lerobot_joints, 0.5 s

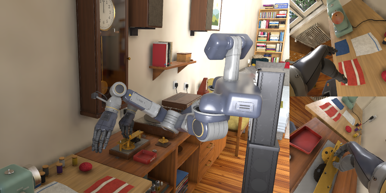R joints 4 61 26 47 11 -108 -92, 602 -236 99, -1 -6 -100, 19 98 -7, 15, tips 15 31 125, 24 61 126, 7 61 125, -10 40 59, -21 40 54. L joints -46 77 56 81 -95 -100 59, 533 210 248, 12 -11 -99, 3 -99 11, 96, tips 15 12 123, 21 -106 124, 4 -106 125, -13 -107 122, -28 -104 102. Torso joints 517. Base. Camera -1 1128 709, 34 -91 -24, -94 -35 2
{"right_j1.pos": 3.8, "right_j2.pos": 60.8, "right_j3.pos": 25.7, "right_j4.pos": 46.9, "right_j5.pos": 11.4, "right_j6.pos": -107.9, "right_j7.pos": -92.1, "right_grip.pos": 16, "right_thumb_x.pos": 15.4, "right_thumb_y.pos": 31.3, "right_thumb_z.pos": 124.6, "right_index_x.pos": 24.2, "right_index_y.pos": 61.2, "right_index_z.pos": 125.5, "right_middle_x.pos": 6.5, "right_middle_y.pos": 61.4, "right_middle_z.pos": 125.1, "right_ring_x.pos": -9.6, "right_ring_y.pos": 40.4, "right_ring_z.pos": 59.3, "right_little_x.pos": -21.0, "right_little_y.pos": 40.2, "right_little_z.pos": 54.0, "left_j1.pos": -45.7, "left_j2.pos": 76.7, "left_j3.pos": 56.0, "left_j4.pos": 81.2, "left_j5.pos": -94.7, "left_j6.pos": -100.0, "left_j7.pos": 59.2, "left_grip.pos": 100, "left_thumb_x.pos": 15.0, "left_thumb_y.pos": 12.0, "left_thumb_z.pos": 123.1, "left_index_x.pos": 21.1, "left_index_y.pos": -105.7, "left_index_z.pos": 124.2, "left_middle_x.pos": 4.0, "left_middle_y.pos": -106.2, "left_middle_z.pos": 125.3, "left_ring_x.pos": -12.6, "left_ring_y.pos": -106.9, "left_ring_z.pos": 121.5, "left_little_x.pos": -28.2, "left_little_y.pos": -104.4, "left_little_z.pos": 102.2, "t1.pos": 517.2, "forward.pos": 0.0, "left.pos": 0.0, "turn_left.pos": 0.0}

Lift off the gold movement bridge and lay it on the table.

{"right_j1.pos": 2.6, "right_j2.pos": 62.3, "right_j3.pos": 23.6, "right_j4.pos": 48.9, "right_j5.pos": 9.5, "right_j6.pos": -110.0, "right_j7.pos": -89.8, "right_grip.pos": 0, "right_thumb_x.pos": 16.6, "right_thumb_y.pos": 48.1, "right_thumb_z.pos": 118.6, "right_index_x.pos": 22.7, "right_index_y.pos": 51.9, "right_index_z.pos": 122.7, "right_middle_x.pos": 5.8, "right_middle_y.pos": 54.8, "right_middle_z.pos": 122.4, "right_ring_x.pos": -10.5, "right_ring_y.pos": 42.0, "right_ring_z.pos": 55.8, "right_little_x.pos": -21.1, "right_little_y.pos": 41.1, "right_little_z.pos": 51.7, "left_j1.pos": -45.7, "left_j2.pos": 76.7, "left_j3.pos": 56.0, "left_j4.pos": 81.3, "left_j5.pos": -94.7, "left_j6.pos": -100.0, "left_j7.pos": 59.2, "left_grip.pos": 100, "left_thumb_x.pos": 15.0, "left_thumb_y.pos": 12.0, "left_thumb_z.pos": 123.1, "left_index_x.pos": 21.1, "left_index_y.pos": -105.6, "left_index_z.pos": 124.2, "left_middle_x.pos": 4.0, "left_middle_y.pos": -106.2, "left_middle_z.pos": 125.3, "left_ring_x.pos": -12.6, "left_ring_y.pos": -106.9, "left_ring_z.pos": 121.5, "left_little_x.pos": -28.2, "left_little_y.pos": -104.4, "left_little_z.pos": 102.2, "t1.pos": 517.3, "forward.pos": 0.1, "left.pos": 0.0, "turn_left.pos": 0.0}
